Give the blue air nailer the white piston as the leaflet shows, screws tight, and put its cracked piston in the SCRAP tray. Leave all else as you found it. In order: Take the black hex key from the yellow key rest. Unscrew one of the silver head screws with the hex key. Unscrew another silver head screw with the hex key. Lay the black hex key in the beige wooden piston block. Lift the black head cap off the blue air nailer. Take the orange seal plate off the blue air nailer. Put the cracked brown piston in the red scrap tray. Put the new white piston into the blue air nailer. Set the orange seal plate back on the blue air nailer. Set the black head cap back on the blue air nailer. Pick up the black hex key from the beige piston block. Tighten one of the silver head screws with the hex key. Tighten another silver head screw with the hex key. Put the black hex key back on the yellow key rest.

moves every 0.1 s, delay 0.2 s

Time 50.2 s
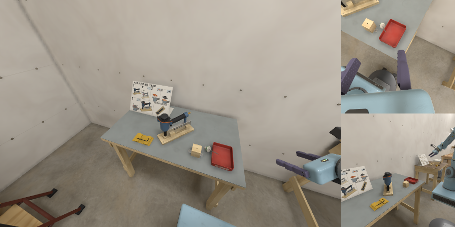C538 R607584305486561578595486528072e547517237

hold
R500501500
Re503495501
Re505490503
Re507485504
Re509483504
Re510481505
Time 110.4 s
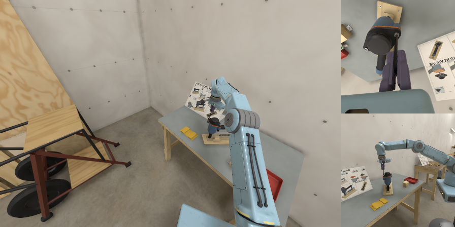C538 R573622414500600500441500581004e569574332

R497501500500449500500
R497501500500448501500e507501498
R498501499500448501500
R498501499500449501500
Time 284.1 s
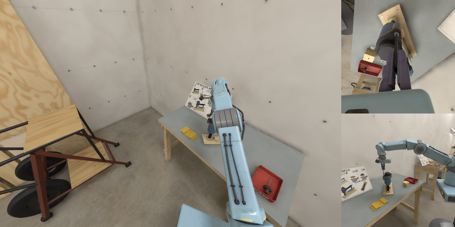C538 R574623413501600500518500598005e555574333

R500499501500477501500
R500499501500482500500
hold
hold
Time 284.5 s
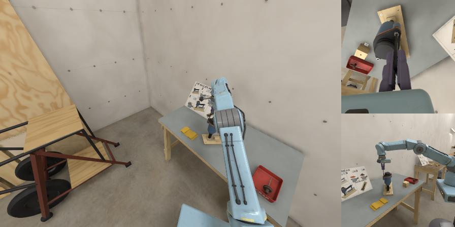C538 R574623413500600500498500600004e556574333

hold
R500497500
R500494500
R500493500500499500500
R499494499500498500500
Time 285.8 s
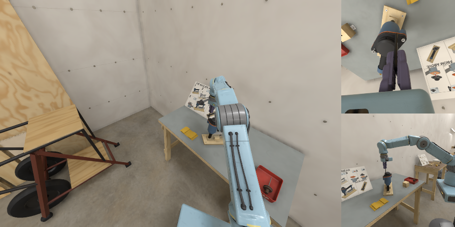C538 R569619407500600500443500582004e554563327

R508499479499454501500
R512499481500453500500
R515499484500454501500
R517500487500454501500
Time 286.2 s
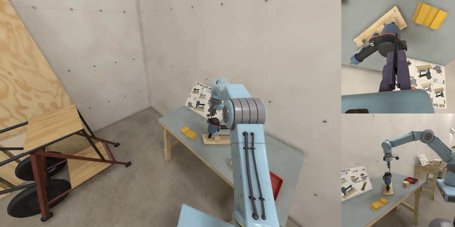C538 R570618398500600499404500527004e557552319

R520501493500454501500
R520500498500455500500
R519501504500457500500
R517502508500460501500
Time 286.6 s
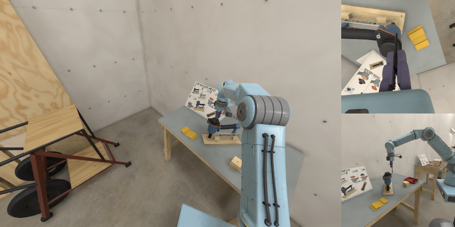C538 R577618392500600500409500459004e565548314

R514502509500468501500
R510501506500478500500
R505500503500489500500
R502500501500496500500
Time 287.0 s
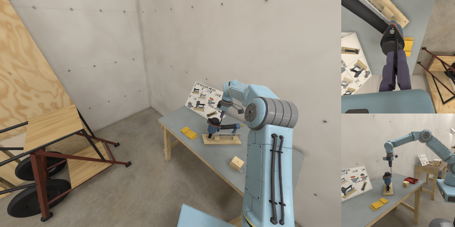C538 R585619395500600500450500414004e573552316

hold
hold
R500502499
R501505499
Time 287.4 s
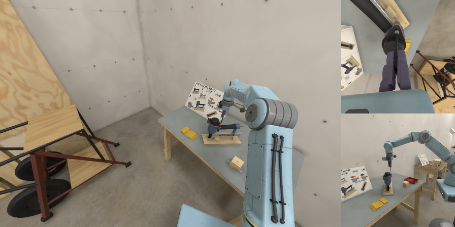C538 R586619396501600500456500410004e574552317

R501505500
R500504500
R500503500
R500503500500504500500
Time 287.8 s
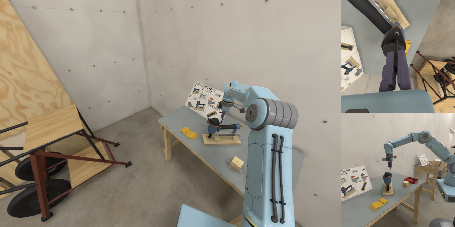C538 R586621396500600500456500410004e574553317

R500503501500522500500
R500503502500542500500
R501503503500553500500
R502503503500556500500
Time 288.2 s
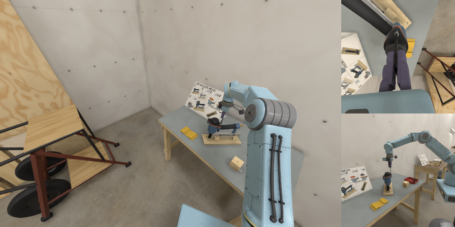C538 R586621396500600500437500423004e574553317

R502503503500557499500
R503503502499557499500
R503502501499557499500
R503502500499557499500
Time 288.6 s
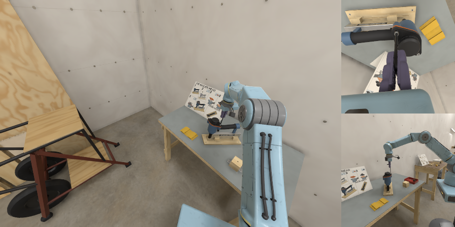C538 R587621397500600501400500494004e569553319

R503502499499557499500
R503502499500557499500
R503502498500557499500
R502502498499557500500
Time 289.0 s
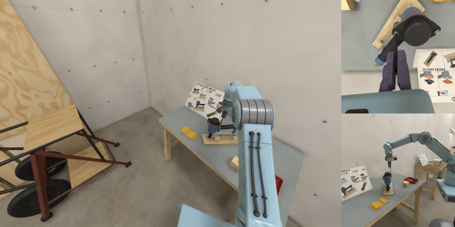C538 R588621397500600500429500570004e564555321

R502502497499556500500
R501502497500557499500
R500502497500557499500
R500502497500557500500
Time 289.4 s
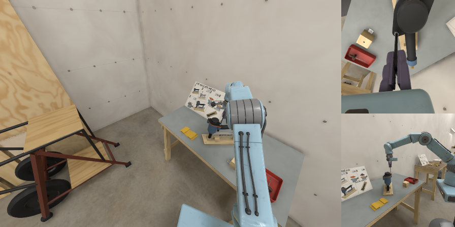C538 R589621396500600500516500599004e557556322

R499502497500557500500
R498502497500557499500
R498502498499557499500
R498502498500557500500
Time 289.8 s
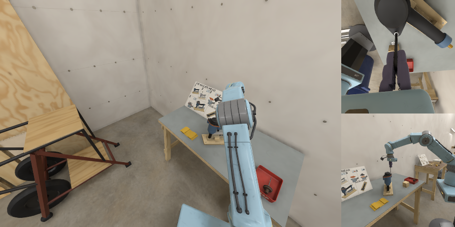C538 R589621395500600500578500563004e552557323

R497502499500556500500
R497502499500554499500
R498502500500536499500
hold
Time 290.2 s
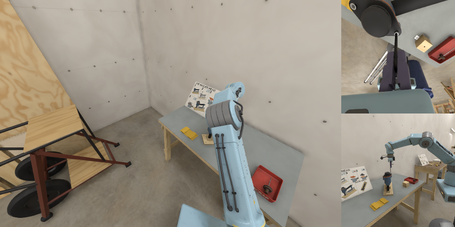C538 R587621394500600500597500474004e544562326

R500502500500503500500
hold
hold
R500499500500498500500
